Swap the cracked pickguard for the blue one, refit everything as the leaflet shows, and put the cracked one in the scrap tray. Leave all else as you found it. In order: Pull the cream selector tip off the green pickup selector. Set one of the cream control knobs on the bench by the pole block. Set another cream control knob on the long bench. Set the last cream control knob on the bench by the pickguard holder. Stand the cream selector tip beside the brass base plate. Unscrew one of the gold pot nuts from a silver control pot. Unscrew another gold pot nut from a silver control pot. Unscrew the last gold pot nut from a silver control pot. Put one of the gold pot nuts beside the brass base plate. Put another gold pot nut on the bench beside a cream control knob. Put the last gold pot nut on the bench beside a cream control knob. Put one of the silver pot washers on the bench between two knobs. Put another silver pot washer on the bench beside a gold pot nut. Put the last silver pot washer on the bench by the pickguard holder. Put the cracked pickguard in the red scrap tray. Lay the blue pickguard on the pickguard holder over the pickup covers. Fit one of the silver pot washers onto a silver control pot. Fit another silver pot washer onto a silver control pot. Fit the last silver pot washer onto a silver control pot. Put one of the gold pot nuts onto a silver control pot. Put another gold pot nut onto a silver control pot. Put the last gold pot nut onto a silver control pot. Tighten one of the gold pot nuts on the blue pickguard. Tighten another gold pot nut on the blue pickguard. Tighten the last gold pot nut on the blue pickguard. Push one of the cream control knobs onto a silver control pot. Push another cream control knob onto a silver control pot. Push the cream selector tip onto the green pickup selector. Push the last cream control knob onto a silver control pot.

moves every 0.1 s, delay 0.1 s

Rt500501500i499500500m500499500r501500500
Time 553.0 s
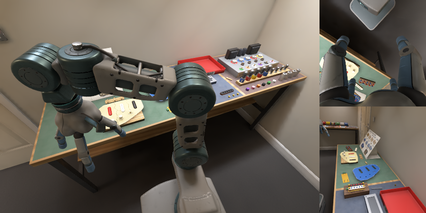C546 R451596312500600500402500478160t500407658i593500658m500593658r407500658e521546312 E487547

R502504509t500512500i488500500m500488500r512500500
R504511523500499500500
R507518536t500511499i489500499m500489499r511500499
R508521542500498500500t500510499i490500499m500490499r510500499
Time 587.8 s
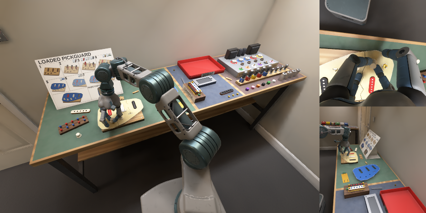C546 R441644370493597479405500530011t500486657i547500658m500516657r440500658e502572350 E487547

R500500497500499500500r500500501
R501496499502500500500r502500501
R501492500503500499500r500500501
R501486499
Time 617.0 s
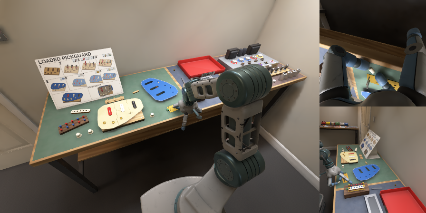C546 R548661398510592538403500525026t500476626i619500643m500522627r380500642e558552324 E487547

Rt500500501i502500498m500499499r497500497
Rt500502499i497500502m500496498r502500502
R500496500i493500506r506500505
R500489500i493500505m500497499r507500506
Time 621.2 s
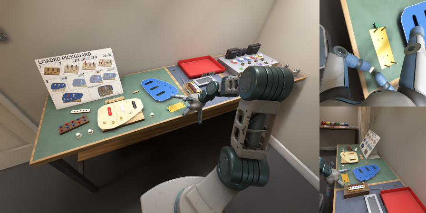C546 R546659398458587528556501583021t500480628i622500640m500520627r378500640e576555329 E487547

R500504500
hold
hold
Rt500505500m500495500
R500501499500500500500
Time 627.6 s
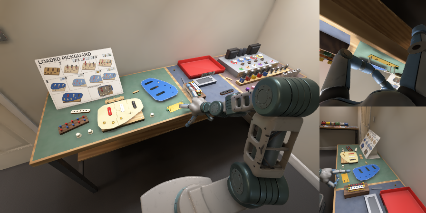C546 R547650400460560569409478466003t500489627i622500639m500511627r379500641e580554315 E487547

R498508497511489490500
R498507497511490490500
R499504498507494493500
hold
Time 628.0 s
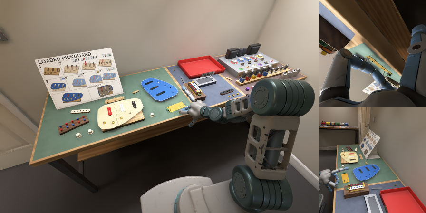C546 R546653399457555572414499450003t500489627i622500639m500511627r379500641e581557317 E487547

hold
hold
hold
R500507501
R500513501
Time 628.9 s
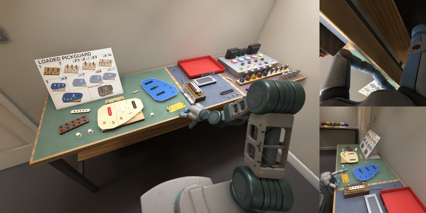C546 R546658399457555572414500449003t500489627i622500639m500511627r379500641e581561321 E487547

hold
hold
Ri502500498m500499500r498500498
R500501500t500501500i501500500m500501500r501500500
Rt500498500i499500500m500502500r501500500
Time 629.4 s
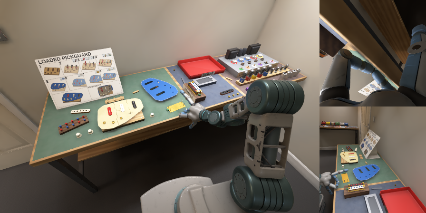C546 R546658399457555572414500449003t500489627i623500639m500511627r379500640e581561322 E487547

Rt500489500i499500501m500511500r499500500
Ri501500500m500512500r499500500
Rt500490500m500512500
Rt500494501m500509500r498500498
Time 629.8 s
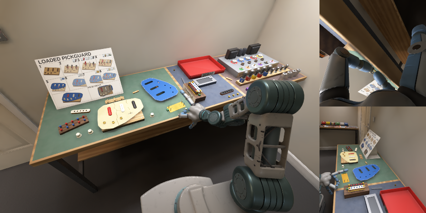C546 R546659399457555572414500449021t500480627i623500639m500520627r378500640e581561322 E487547

Rt500496501
hold
Rt500501499i498500501m500497499r501500501
Rt500503499i494500505m500493498r505500505
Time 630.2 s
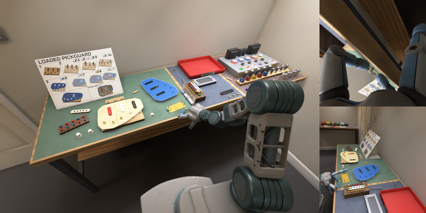C546 R546659399458555572414500449032t500476627i624500638m500527627r376500638e581561322 E487547

Ri493500506r507500506
Ri493500505r507500505
Rt500502500i493500505r507500505
R500496500i493500505m500499500r507500505
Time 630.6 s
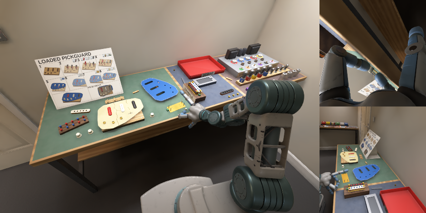C546 R546659399458555572414500449022t500479626i617500644m500520625r384500644e581561322 E487547

R500490500t500499502i507500494m500502503r493500494
R499483500i508500494m500502503r491500493
R499478500i509500493
R488477498495501499500i505500496r495500496
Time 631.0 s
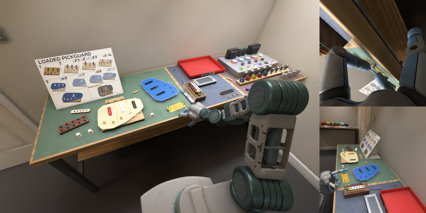C546 R546653399457555572414500449023t500479627i620500641m500521627r380500641e581556316 E487547

R469478493486503498500i503500497r497500498
R454482491477507496500
R450485490471511494500
R450486491469513492500
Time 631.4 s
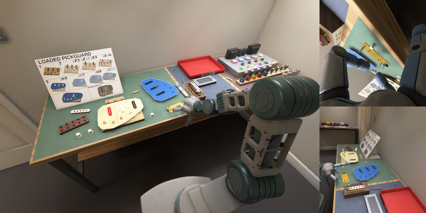C546 R532645396464572559410491457024t500478628i623500638m500522628r376500638e569548308 E487547

R451486491469514491500
R450487491470515490500e463506532
R449488490471515488500
R449489489474514488500
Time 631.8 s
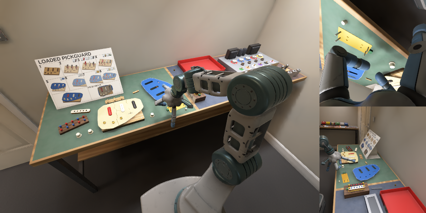C546 R511640391484595526402489482024t500478628i624500638m500522628r376500638e553549320 E487547

R450490490478512489500
R463492492485508492500
R482496496
hold
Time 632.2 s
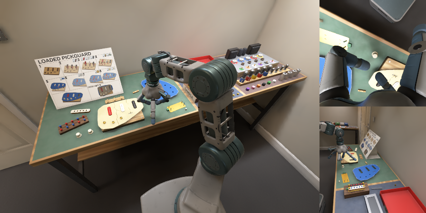C546 R495636386500600500400500499024t500478628i624500638m500522628r376500638e538553331 E487547

R501500500500500500500
hold
hold
Rt500498504i499500502m500502504r501500501
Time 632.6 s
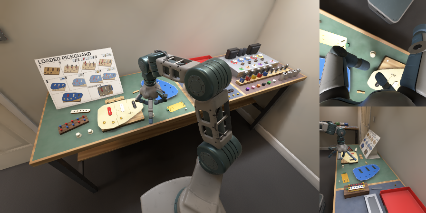C546 R494636386500600500400500499024t500478628i624500638m500522628r376500638e538553332 E487547

Rt500484519i492500507m500516519r508500507
Rt500462530i482500514m500542531r515500512
Rt500440525i478500515m500559526r522500515
Rt500447512i478500513m500553514r524500514
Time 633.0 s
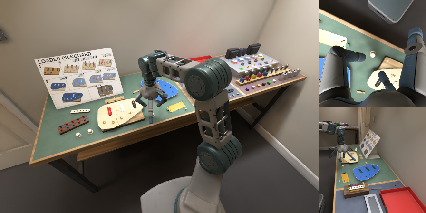C546 R494636386500600500400500499094t500442658i610500649m500555657r388500648e538553332 E487547

Ri483500508r518500509
Rt500488498
Rt500494498i495500502m500510498
hold
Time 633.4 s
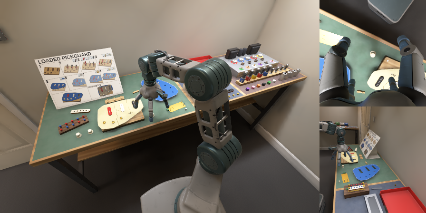C546 R494636386500600500400500499160t500409658i594500657m500589659r406500657e538553332 E487547

R493501498500507500500t500510499i487500500m500491498r513500500
R480502495500520500500i487500500m500489499
R470502492500532500500t500511500i488500500r512500500
R467503491500540500500t500511500i489500500m500490500r511500500
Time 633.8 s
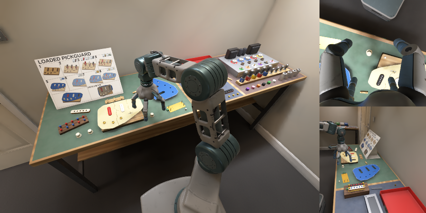C546 R487637384500600500403500526144t500419658i581500658m500582658r418500658e533553332 E487547

R468503491500544500500t500512500i488500500m500488500r512500500
R468502491500545500500t500511500i488500500m500488500r511500500
R470502492500545501500t500511500i489500500m500489500r511500500e483505503
R472502492500544501500t500511500i488500500m500488500r511500500
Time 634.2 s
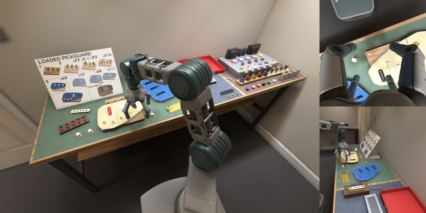C546 R473638381500600500441500581118t500432658i569500658m500569658r430500658e525554333 E487547

R474502492500544501500t500511500i488500500m500488500r511500500
R473502492500545500500t500511500i488500500m500488500r511500500
R474502493500545500500t500512500i488500500m500488500r511500500
R475502493500545501500t500512500i488500500m500488500r512500500
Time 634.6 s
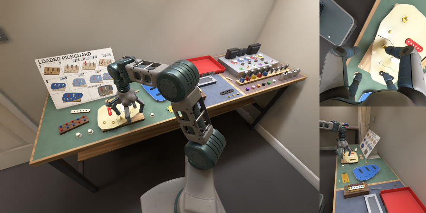C546 R461639377501600500504500600090t500446658i555500658m500556658r443500658e516556334 E487547

R474502493500545501500t500512500i488500500m500488500r512500500
R473502493500545500500t500513500i488500500m500488500r512500500
R472502492500545500500t500513500i487500500m500488500r513500500
R472502492500545500500t500513500i487500500m500487500r513500500e481506500
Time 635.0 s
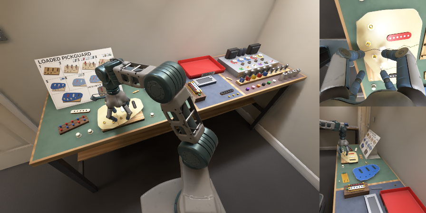C546 R450640374501600500566500575061t500462658i541500658m500542658r457500658e507557334 E487547

R471502492500545501500t500513500i487500500m500487500r513500500e481508501
R469502491500545500500t500506500i487500500m500487500r513500500
R467503490501542500500t500506500i494500500m500492500r512500500
R467504491501538500500i494500500m500494500r506500500
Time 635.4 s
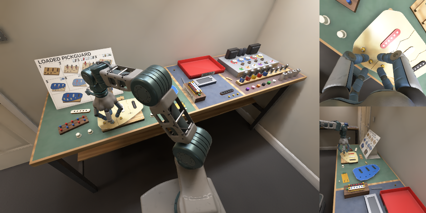C546 R436641370500600500598500518035t500473658i527500658m500528658r472500658e496561334 E487547

R476506493500528501500t500504498i494500498m500495498r505500498
R488511496500513501500t500513495i481500492m500482492r517500492
R497512499t500501500i499500500m500498500r502500500
R500511500500500500500
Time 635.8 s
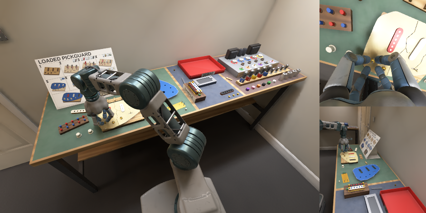C546 R429645369500600500600500493014t500483655i515500654m500516654r484500654e490563334 E487547

R500507500
R500503500t500497501
hold
Rm500501500r499500500
hold
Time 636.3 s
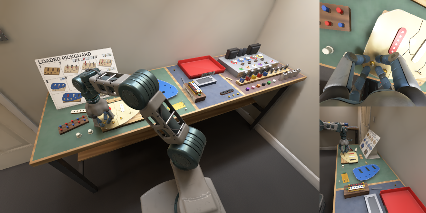C546 R429647369500600500600500493027t500477658i523500657m500523657r477500657e490563334 E487547

Rt500505500i495500500m500495500r505500500
Rm500495500
Rt500505500i495500500
Rt500505500i495500500m500495500r505500500
Rt500505500i495500500m500495500r505500500
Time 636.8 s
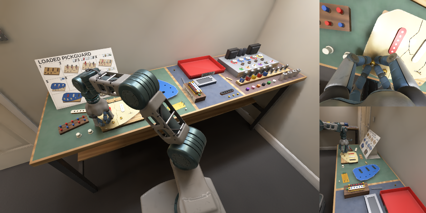C546 R429647369500600500600500493017t500482658i518500658m500518657r482500658e490563334 E487547

Rt500505500i495500500m500495500r505500500
Rt500506500i495500500m500495500r505500500
Rt500500499i495500500m500499500r501500500
Ri495500499
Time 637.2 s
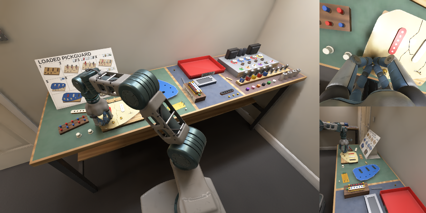C546 R429646369500600500600500493009t500486658i513500658m500515658r486500658e490563334 E487547

Rt500505498i495500498m500494497r506500497
Rt500508497i493500496m500490495r510500495
Ri493500495
R500503500i493500496m500493497
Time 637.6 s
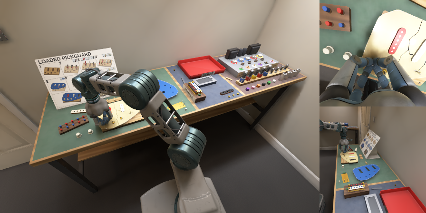C546 R429646369500600500600500493003t500489657i510500657m500511656r489500657e490563334 E487547

R500507500i493500496
R501509500500496500500t500505498i493500496m500493497r508500496
R501509500500488500500i491500495m500492496r509500495
R500509500500482499500t500506497m500490495r511500494
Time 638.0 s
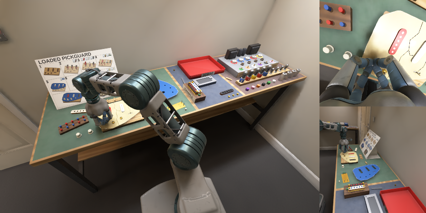C546 R429647369499600500600501501000t500492655i510500656m500510656r489500656e490563335 E487547

R500509500500479499500t500505497i490500494m500490494r512500493
R500508500500476499500
R501508500499473499500
R500508500499471499500
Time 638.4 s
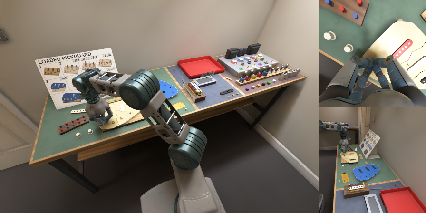C546 R429647369499600500594501535000t500491655i509500656m500510655r491500655e490564335 E487547

R500508500500469499500
R501508500500462499500e501506502
R501507500500451499500e502507502
R501507500500443499500
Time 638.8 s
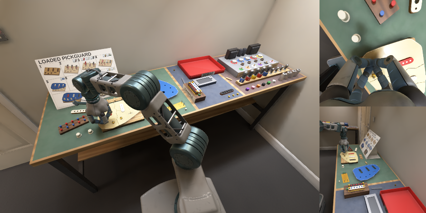C546 R429647369499600500559500581000t500491655i509500656m500510655r491500655e491565335 E487547

R501507500500441499500
R501507500500440499500
R501507500500440499500
R501507501500441499500
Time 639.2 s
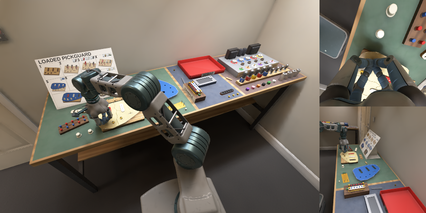C546 R429646369500600500475500597000t500491655i509500655m500510655r491500655e491566335 E487547

R501507501500441500500
R501507501500440500500e502508503
R501507501500440500500
R501507501500441500500
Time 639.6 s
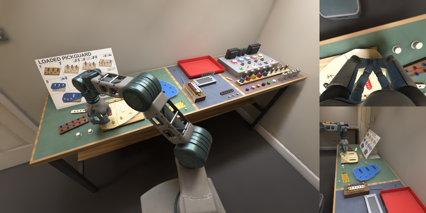C546 R429647369499600500409500542000t500491655i509500655m500510655r491500655e492568336 E487547

R501507501500441499500
R500507501501440499500
R500507501500440500500
R500507501500441500500
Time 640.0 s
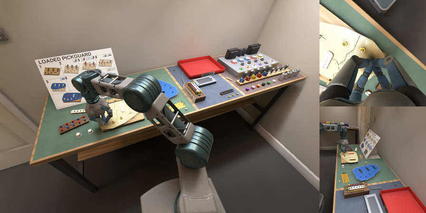C546 R429647369500600500410500456000t500491655i509500655m500510655r491500655e492568336 E487547

R500507501500441500500
R500507501500441500500e501507502
R500507501500440500500
R500507501500440500500
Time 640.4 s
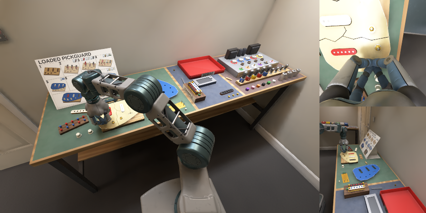C546 R429646369500600500476500403000t500491655i509500655m500510655r491500655e492570336 E487547

R500507501500441499500
R500507501500441499500
R500507501500440499500
R500508500499453500500e501507503
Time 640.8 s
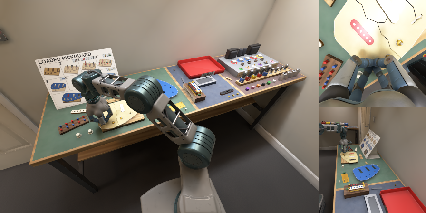C546 R429646369500600501560501420000t500491655i509500655m500510655r491500655e492570336 E487547

R500508500499477500500
hold
hold
R500505500500524499500t500504498i493500496m500492496r508500496
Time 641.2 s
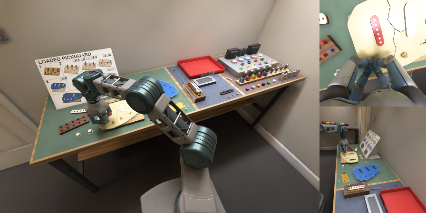C546 R429646369499600500575501434000t500491655i509500655m500510655r491500655e493571337 E487547

R500502500500549499500t500501500i498500499m500497499r503500499
R500502500499558499500t500499500i501500500m500501500r499500500
R500502500499559500500t500497500i503500500m500503500r497500500
R500503500500560500500t500496499i505500499m500505499r496500499
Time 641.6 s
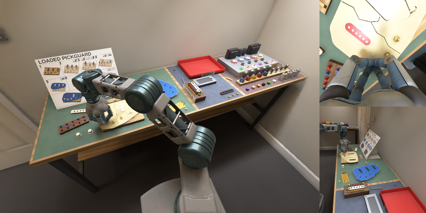C546 R429646369499600500506500400004t500489656i511500656m500512656r488500656e493569336 E487547

R500502500500560499500t500493500i508500500m500508500r493500500e499500499
R500501500500559500500t500491502i509500502m500508502r492500502
R500501500500559500500t500494502i506500502m500505502r492500502
R500500500500559500500r497500502
